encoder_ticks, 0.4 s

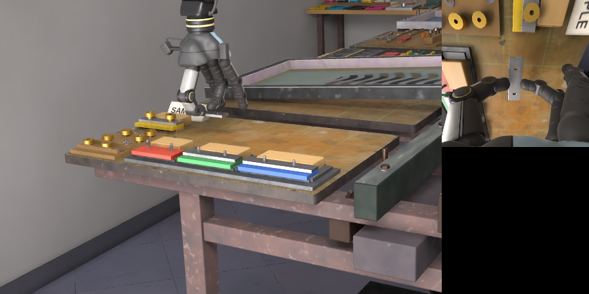R joints -15 33 10 114 -10 33 -11, 611 240 57, 0 1 -100, 74 67 1, 18, tips 0 -22 157, 30 100 174, 0 19 160, -30 101 174. Torso joints 589. Base. Camera 295 -1281 431, 21 94 -28, 97 -24 -6
1878,2427,2166,3340,1939,2429,1926,18,0,-22,157,30,100,174,0,19,160,-30,101,174,589,0,0,2048

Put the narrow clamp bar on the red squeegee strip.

1935,2354,2167,3489,1939,2358,1884,4,0,-20,156,30,100,174,0,16,158,-30,100,174,589,0,0,2048
